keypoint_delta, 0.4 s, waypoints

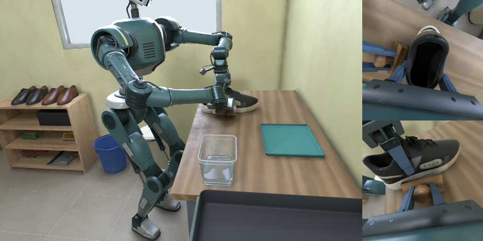R 162 469 1121, 24 59 77, 94 4 -33, 37. L 160 443 1213, 0 100 1, 6 -1 100, 70. Base. Camera 517, -3 42 91, 100 7 0

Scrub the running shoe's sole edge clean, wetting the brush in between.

R597483505530530464461527487 L500500499500501491501500509 B500500500
